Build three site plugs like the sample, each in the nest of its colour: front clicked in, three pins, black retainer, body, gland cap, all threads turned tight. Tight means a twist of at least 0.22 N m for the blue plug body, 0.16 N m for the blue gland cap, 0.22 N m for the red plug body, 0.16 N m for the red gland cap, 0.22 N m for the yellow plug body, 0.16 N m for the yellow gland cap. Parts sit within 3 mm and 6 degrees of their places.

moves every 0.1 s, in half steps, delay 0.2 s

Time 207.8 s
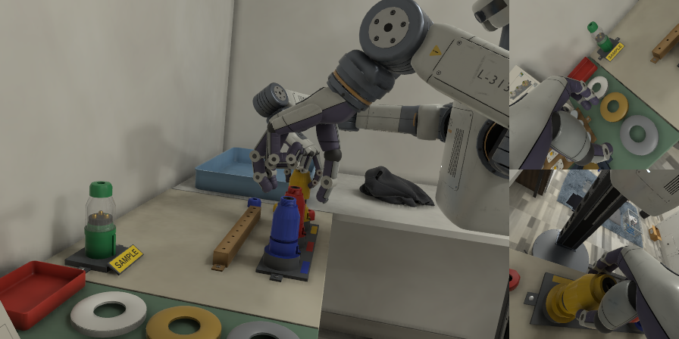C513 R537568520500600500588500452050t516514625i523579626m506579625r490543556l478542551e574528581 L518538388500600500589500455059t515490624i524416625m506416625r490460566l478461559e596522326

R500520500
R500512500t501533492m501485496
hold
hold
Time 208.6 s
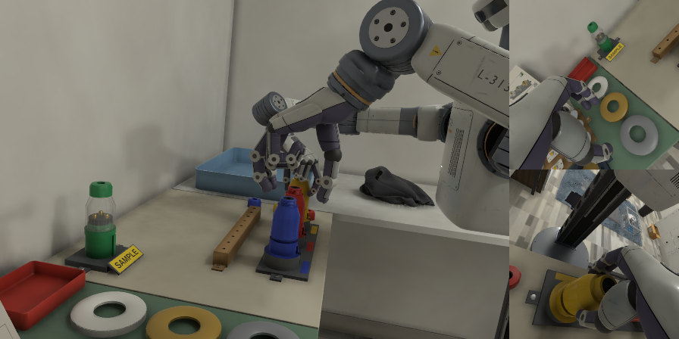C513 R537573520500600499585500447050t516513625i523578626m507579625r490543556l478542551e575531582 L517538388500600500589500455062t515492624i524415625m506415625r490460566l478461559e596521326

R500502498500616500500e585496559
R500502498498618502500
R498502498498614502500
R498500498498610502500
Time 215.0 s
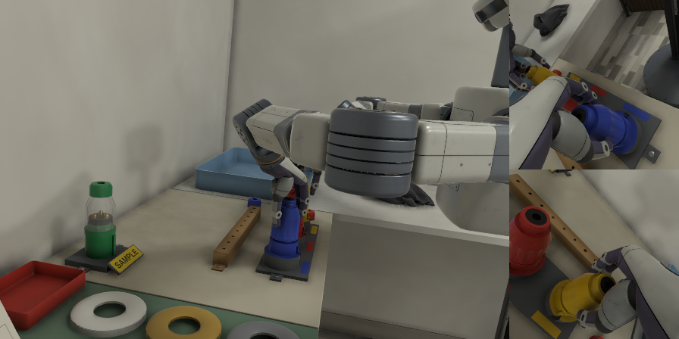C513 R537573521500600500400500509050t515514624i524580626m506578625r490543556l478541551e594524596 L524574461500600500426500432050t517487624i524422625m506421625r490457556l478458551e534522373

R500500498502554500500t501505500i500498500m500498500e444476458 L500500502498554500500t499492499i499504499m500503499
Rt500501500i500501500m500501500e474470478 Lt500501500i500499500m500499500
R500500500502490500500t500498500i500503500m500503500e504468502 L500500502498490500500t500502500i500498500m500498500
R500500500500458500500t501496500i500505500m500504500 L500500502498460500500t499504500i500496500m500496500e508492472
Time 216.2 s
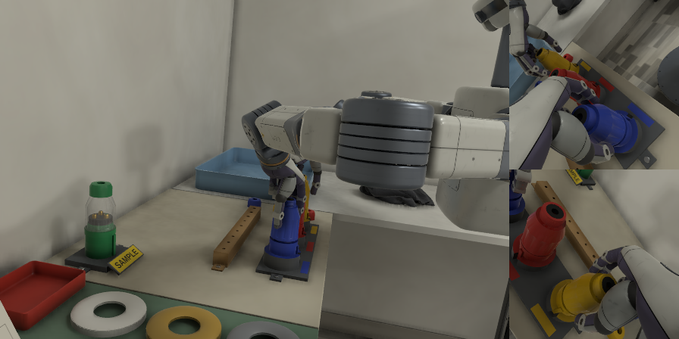C513 R537574520501600501405501469062t515508624i524585625m506585625r490540563l478540555e602519599 L524574462500600499459499409062t516492625i524415625m507415625r490459562l478461556e538518365

R498498502498422502500l500500502 L500500500500422500500r500499501
R498500500500426500500 L500500502500426500500r500499501
R498502500500426500500e472526490 L500500500500426500500e500502500
R500502500500422500500l501500501 L500500500500422500500r500500501
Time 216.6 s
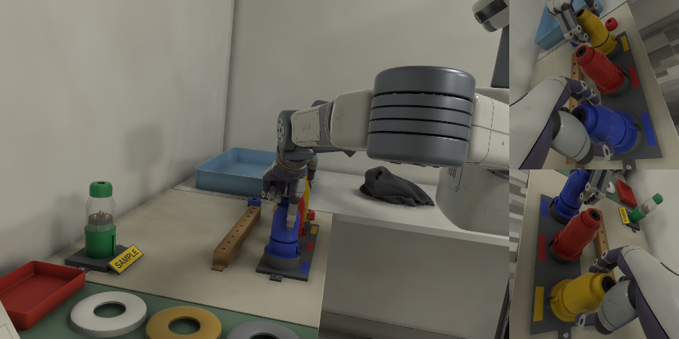C513 R537573520500600501437501422061t515508624i524585625m506585625r490540566l478540558e605519601 L524574461500600499516499401062t515492625i524415625m507415625r490460565l479461559e543510359

R500502500500418500500 L498500500502416500500
R500500500500408500500 L498498502502408502500
R500502500500398500500 L498498502500398502500e455500570
R498502498500390500500 L498500502500388500500e447492596
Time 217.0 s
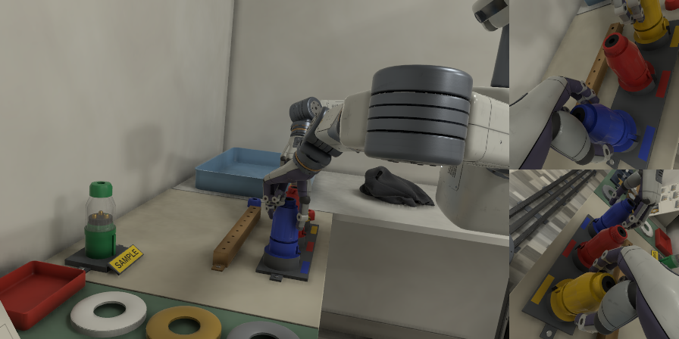C513 R537574521500600501479501402061t515508624i524585625m506585625r490540566l478540559e598524598 L524574461501600499558499419062t515492625i524415625m507415625r490460566l479461559e542511361

R498502498502386500500 L498500502500384500500
R500500500502394500500t500505500i500495500m500495500e423498441 L498500502500394502500t500495500i499505500m500505500
R500500500502414500500 L500500500498414500500e469498590
R500500500502442500500i500495500m500495500 L502500500498442500500i500505500m500505500e483486562
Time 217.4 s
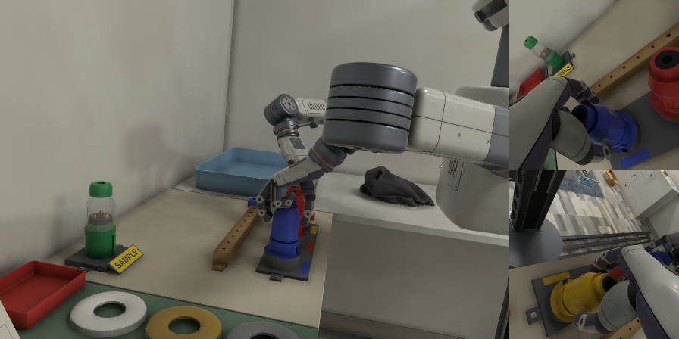C513 R537574520499600500558500418061t515508624i524585625m506585625r490540566l479540559e582526588 L524574462501600501599499488062t515492625i524415625m507415625r490460566l479461559e533511377

Rt500504500i501500500m500499500 L502500500498472500500t500496500i500504500m500501500
R500500502502492500500t500510499i500496500m500495499 Lt500490499i500505500m500505499r500500499
Rt502531493i499485498m500485496r500500498l500500498 L500500500t502470494i498515498m499515496r500500497l500499498
Rt504547483i497474495m499475492r500500497 Lt505452483i497525494m499525492l501500497
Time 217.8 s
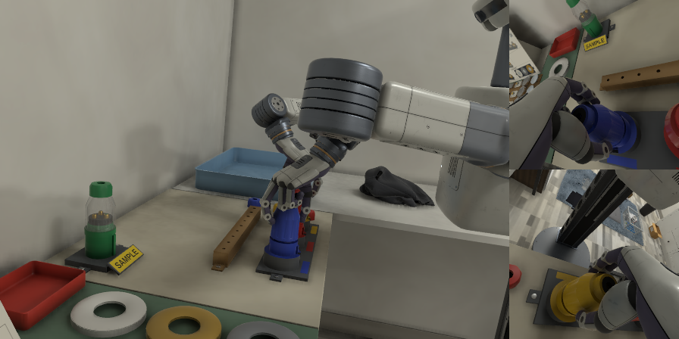C513 R537574520500600500587500451054t515512624i524581625m506581625r490540566l479540559e574526581 L524574462500600500595500531054t515488625i524419625m507418625r490460566l479461559e529509391

R500500500500506500500t505550481i497473494m499474491l501500497 L500500498500504500500t506450480i497527493m499526491r500500497l501499497
R500500500500526500500t505547483m500474492r500500497e514492514 L500500498500524500500t506451482r500500497l501499498
R502500500500552500500t504541487i498477496m501478494r500500497l501501498 L500500498500550500500t505458486i498523495m500522494r500500497l501499498
R502500500500582500500t503533491i498482497m501482495l500500498 L500500498500582500500t502465490i498519496m500518495r500500497l500500498e529494420
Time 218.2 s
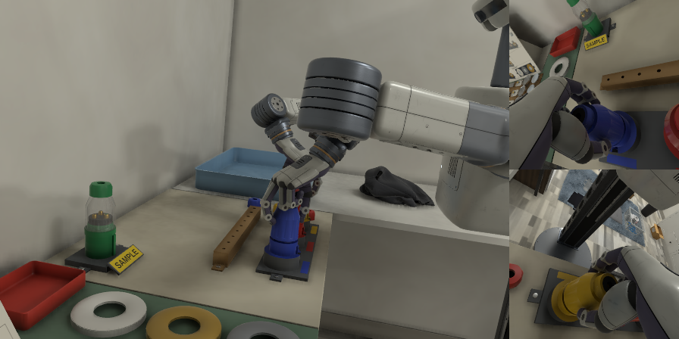C513 R537574520500600501587500450049t515516624i524580625m505580625r490540563l479540557e574526581 L524574462500600500595500530049t515485624i524421625m506420625r490460563l479461557e529509390

R500500500500604500500t502525495i498486498m500486497r500500497l500500498 L500500500500604500500t501473494i498515498m500514497r500500497l500500498
R500500500498614500500t502517497i498491499m500490498l500500498 L500500500500614500500t499481497i498510499m501510499l500500498e551502388
R500500500498610502500t502511499i499494499m500493499r500501497l500501498 L500500498500612500500t498488498i499507499m501506499r500499497l500499498
R500500500498600502500t502508499i499495499m500494499l500501498 L500502498500602500500t498491499i500506499m501505499l500499498e545490428
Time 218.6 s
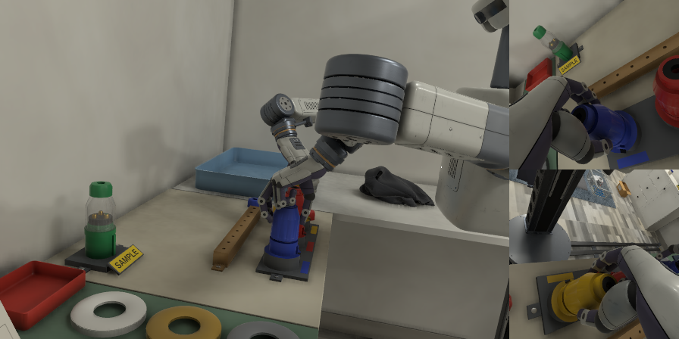C513 R537574520500600501551501414050t514515624i524579625m506580625r490540560l479540554e583525589 L524574462501600500598499480049t517486625i524421625m505421625r490460560l479460554e534509376

R500500500498590500500t502507499i499496499m500495499 L500502498502590500500t498493499i500505499m501504499
R500500500498582500500t502512499i499494500m500493499r499502499 L500502498502582498500t498489499i499507500m500506499r499498500
R500498500500578502500t502521497i498489499m500489498r499501500e542482518 L500502498502578498500t499480497i498511499m500511498l500500501
R502498500500576502500t503533493i498483498m500483496l500500501 L498500498500576498500t500468493i498518497m500517496
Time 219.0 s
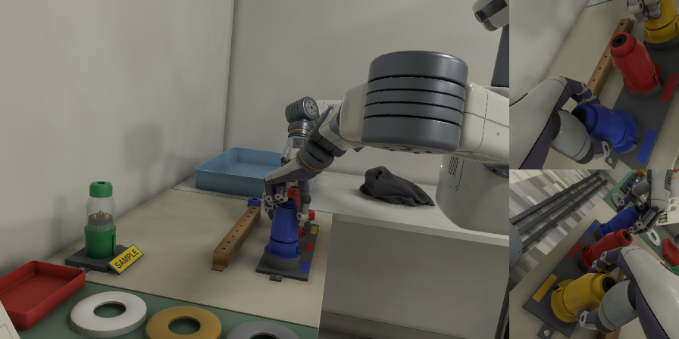C513 R537574520501600501482501402051t515513624i524580625m506580625r490541558l479541552e599523598 L524574461500600499560499420051t516487624i524420625m506420625r490459557l478459552e542507361

R502500500500574500500t504538489i498480496m500480494r500501500l500501500 L498500500500574500500t501462490i498521496m500520495l501500500e494530500
R502500498500576500500t504535491i498482497m500481495r500501499 L498500500500578500500t501464490i498520496m500519495r500499499l500500499e486566506
R502500498500582500500t504530492i498483497m500483495l500501499 L498500498502584498500t501467492i498518497m500517496
R500500498500586500500t504526495i497485498m500485497 L498502498500588498500t500472494i498515498m500514497l500499499
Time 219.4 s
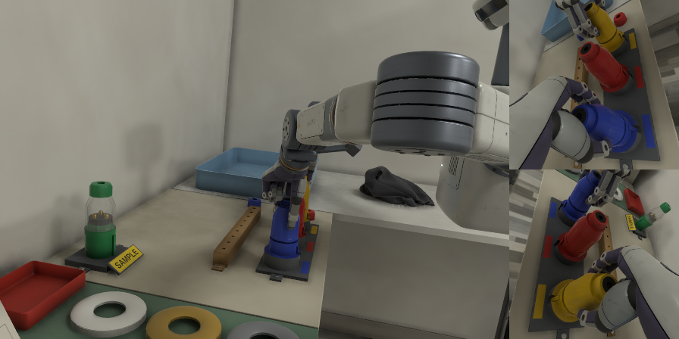C513 R537574520500600500435501424050t514515624i524579626m506580625r490542558l478541552e605521601 L524574461500600499512499401050t516486624i524421625m506421625r490458558l478459552e543509359

R500500498500594500500t504520496i498489498m500488497r500500499l500500499 L498502500500594498500t499478495i498513498m500512497r500500499
R500500498500600500500t504513498i498492499m501492498 L498502500500600498500t498485498i498509499m500508498
R500500498500606500500t503509499i498494499m501493499 L498502500500606498500t498489499i498507499m501506499e455514584
R500500498500612500500 L498502500500612500500t498490499
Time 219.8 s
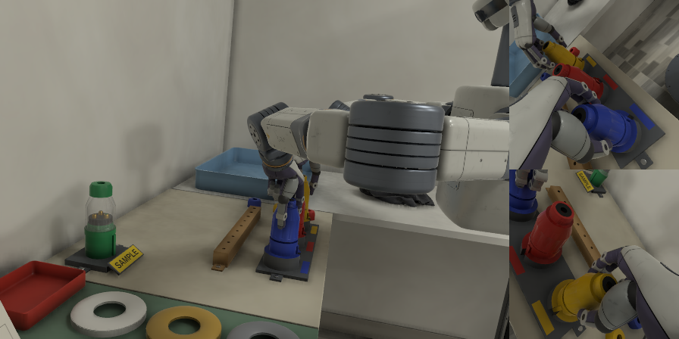C513 R537574520501600500403501475050t515515624i524580626m506580626r490543557l478542551e601521599 L524574461500600500453499412050t516486625i525421625m506420625r490457557l478458551e538520366

R498500496502600500500t502514498i498491499m500490498e397502435 L498500502498600500500t499487498i499508499m501508498
R500500496502580498500t502517498i499490499l500500501e419494439 L498500502498582498500t499485498i499509499e473500572
R500500498502550498500t501507500i500496500m500496500l501500500e448486460 L498500502498550498500t499494500i499504500m500503500
R500500498t501499500i500501500m500501500l500500499e478478482 Lt500501500i500499500m500499500
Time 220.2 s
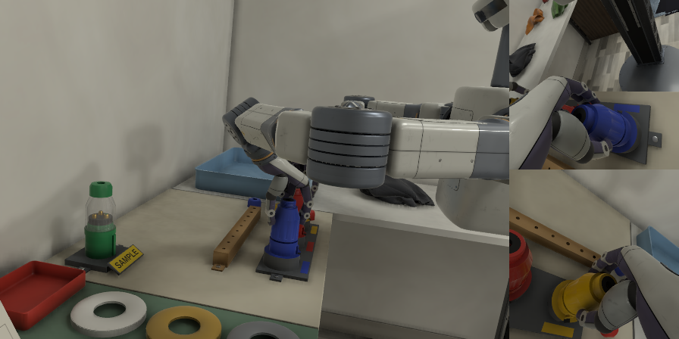C513 R537574520500600499411500546051t515514624i523580625m506580626r490543556l478542551e583523589 L524574461500600500406500465051t516487624i524420625m507420625r490457556l478458551e530522382

R500500498502486500500t501497500i500504500m500503500l500500499e506470504 L500500500500486500500t500503500i500497500m500497500
R500500498502456500500t501495500i500505500m500505500 L500500500500456500500t499505500i500495500m500495500
R500500500500424498500i500504500 L500500500500424500500
R502500500500400498500t500497500i500502500r500499502l500500501 L500500500500402500500t500504500i499498500m500498500r500501501l500501501e531496416
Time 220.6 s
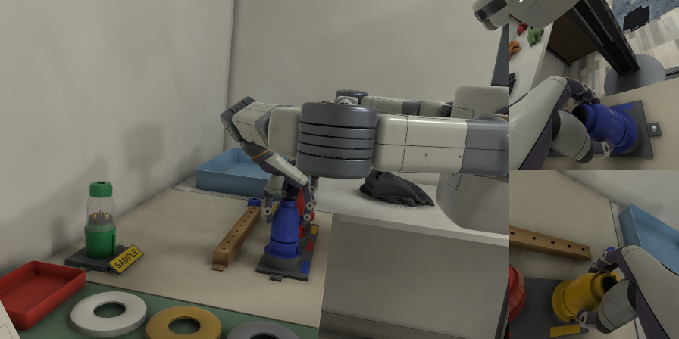C513 R537574520500600500421500561054t515512624i524582625m506582626r490543556l478542550e578519585 L524574461500600500402500482054t516488625i525418626m507418625r490457556l478458551e529521387

R502498502500390500500m501500500r500499504l500499503 L502500500500392500500t500501500r500500503l500500503
R502498502500394502500l501498506 L502498500500394500500r500501504l500501504
R500498502498402502500r500499506l501499504 L502498500500400500500r500503504l501502506e541478432
R498500502498408502500l501499505 L500500500502408500500r500502505e536466444
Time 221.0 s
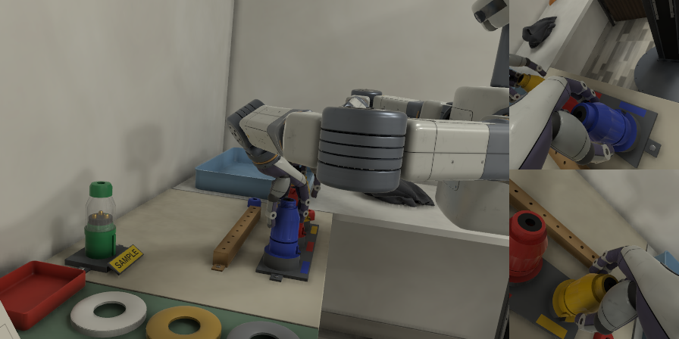C513 R537574520501600500401501512062t515509624i524585625m506586626r490542557l477542551e594518596 L523574461500600499424500435062t516492625i524415626m507414626r490458557l478458551e534521372

R498498502498412502500r500499505l501499504 L500500500502414502500r500501505l500501502e532454456
R498498502498420502500r500499503 L500500500502420500500l500500502
R498500502500424500500r500500502 L500500500500424500500r500500502
R498500500500426500500t500501500r500500501 L500500502500426500500r500500501e508460496
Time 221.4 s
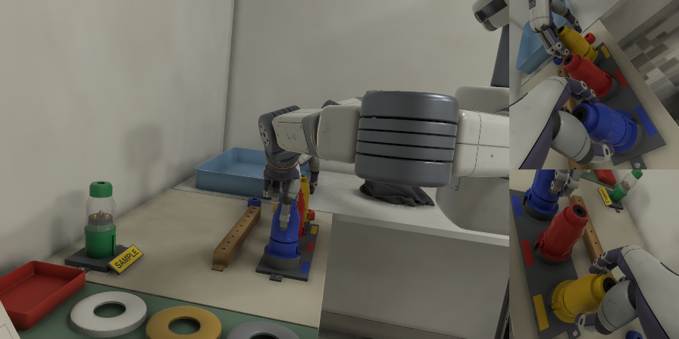C513 R537574520501600501420501441062t515508624i524585625m507585626r490541564l478540558e605518601 L524574461500600500489500401062t516492625i524415626m507415625r490460563l478460558e542515360

R498502500500426500500e470528492 L500500502500424500500r500500501
R500500500500422500500 L502500500500422500500
R500502500500418500500 L500500500500418500500l501501501
R498500500500412500500 L498498502500412500500
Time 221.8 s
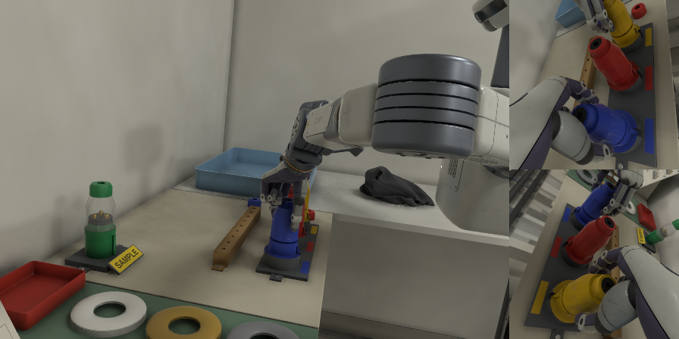C513 R537574520500600501460501408061t515509624i524585625m507585626r490540566l479539559e602520599 L524574461500600499541499409062t516492625i524415626m507415625r490460565l478460559e544508359

R500500500500404500500 L498498502500404500500e457496566
R500500500500396500500 L498500502500394502500
R500502500500390500500 L498500502500388502500e449492610
R500502500500394500500t500505500i500495500m500495500e424500443 L500502502500394500500t499496500i500505500m500505500
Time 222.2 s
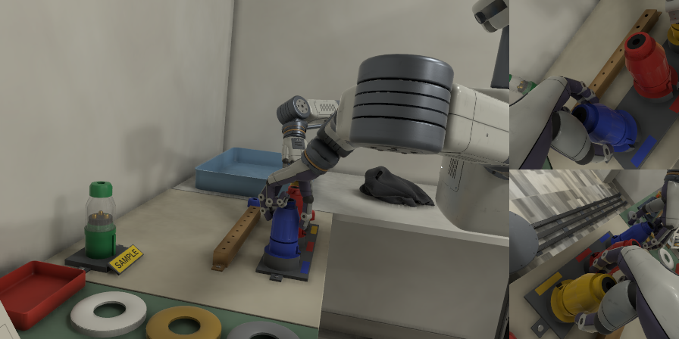C513 R537574520500600500521500402061t515509624i524585625m507585626r490540566l479539559e591525594 L524574461501600499586499449062t516492625i524415626m507415625r490460566l479461560e538508367

R498500500500410500500 L500500500500410500500
R500498500502440500500t500505500i500495500m500494500 L500500500498438500500t500496500m500505500
R502500500502470500500t500499500i500499500m500499499 L502500500498470500500t500501500i500504500m500505500
R500500500t500518498i499492499m499491498r500500499l500500499 L500500500498490500500t502482498i499508499m499508498r500500499l500500499
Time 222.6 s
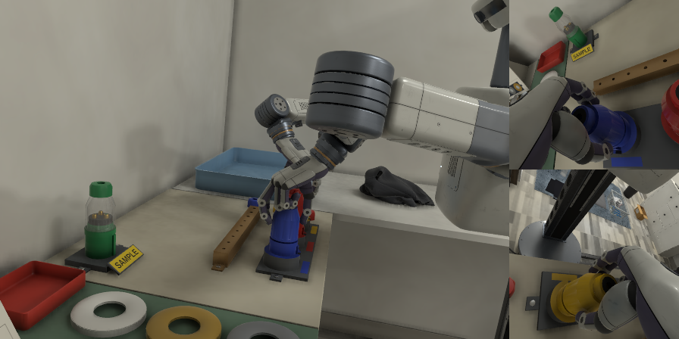C513 R537574520500600499576499435057t515511624i524583625m507583626r490540566l479539559e576525583 L524574462500600501599500512058t515490625i524417626m507417626r490460566l479461560e530508387

Rt502539490i498482497m499482495r500500497l500500498 L500500500t503462491i499518497m499518495r500500497l500500497
Rt504554479i498473494m499474491l501500497 Lt506446479i498526493m499525490l501500497
R500500500500504500500t503549482i498475495m500476492r500500497 L500500500500504500500t505451482i498524494m499523492r500500497
R500500498500524500500t503546483m500475492r500500497l501501497 L500500500500522500500t504454484i498525494m499524492r500500497l501499497
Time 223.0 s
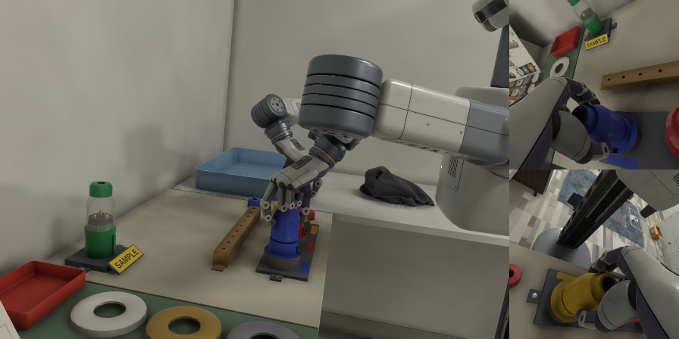C513 R537574520500600500587500451051t516514624i524580625m506580625r490540565l478539558e573525581 L524574461500600500595500532051t515487624i524421625m506421625r490460565l479461559e529508391

R502500498500548500500t502539488i498479496m500479494e534496526 L500500500500548500500t503461489i498520496m500520495e514488456
R502500500500578502500t502531492i498484497m499483496r500500497l500500498 L498500500500578500500t502469492i498516497m500516496r500500497
R500500500500602500500t501523495i498489498m499487497r500500497l500500498 L500500498500602498500t501478496i499512499m500512498r500500497l500500498
R500500500498612500500t501515498i498493500m499491499l500500498e583496559 L500500498502612500500t501485498i499508499m500508498l500500498e551506386
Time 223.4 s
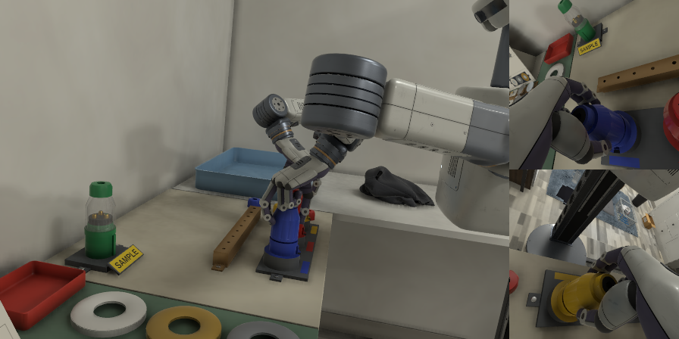C513 R537574520500600500579500438049t515515625i525579625m507580625r490540561l479540555e576525583 L524574462500600500599500517049t515486625i524422625m506421625r490460561l479460555e530508387

R500500500498610500500t501511499i499496500m500494499r500501497l500501498 L500500500502612500500t499489499i499506500m500506499r500499497l500500498
R500500500498600502500t500508499i499497500m500495499l500501498 L500502500502602500500t499492499i499504499m500505499l500499498e547490426
R500500500498590500500t501508499m500495499l500501499e564484533 L500502500500590500500l500499499
R500500500498582500500t501512499i499495499m500494499r499502500l500501500 L500502500500582500500t499486498i500507499m500507499r499498500l500499500
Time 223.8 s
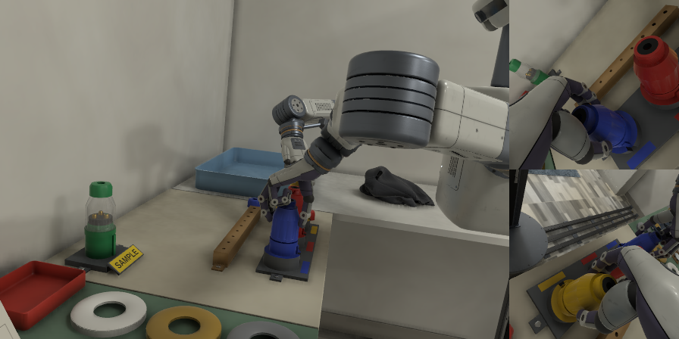C513 R537574520500600500517500401051t515513624i524579626m506580626r490540558l479540553e592524595 L524574462500600500584499446051t515488625i524422625m506421625r490460558l479460553e538508367

R500500500498576500500t502521497i499491499m500489498r499501501l500500501 L498502500500576498500t500476496i499512498m500512497
R500500500500572500500t503532493i499485498m499484496 L498500498502572498500t501464491i499517497m500517495
R500500500500570500500t504538490i498482497m499481495r500501500 L498500500502570498500t501462490i498518497m500518495r500499499e496526496
R500500498500574500500t504536491r500501499l501500499 L498500502502574500500t501464491l500499499e486560506
